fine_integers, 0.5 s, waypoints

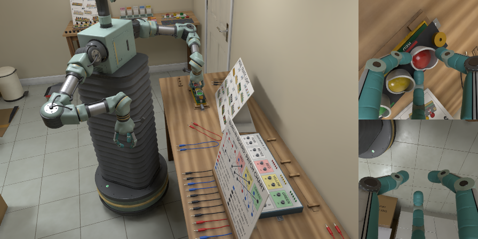R 302 -385 107, -2 -2 -100, 29 -96 1, 35, tips 0 -25 147, 22 13 147, -22 13 147. L 412 324 75, -17 43 -89, -32 82 46, 37, tips 0 38 147, 18 -10 147, -19 -10 147. Base. Camera 974 -1276 1016, -33 74 -58, 93 37 -4
30192,-38527,10674,30920,4550,-299,3528,0,-2543,14697,2184,1337,14684,-2233,1307,14686,41214,32437,7480,5510,-29150,-7184,3705,0,3804,14691,1785,-988,14661,-1875,-975,14656,0,0,0

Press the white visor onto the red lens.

30297,-38395,10712,30915,4549,-312,3511,0,-2541,14702,2199,1334,14701,-2231,1315,14705,41309,32571,7856,6810,-28659,-6987,3420,0,3511,14691,1779,-1006,14626,-1797,-1089,14709,-3,7,4
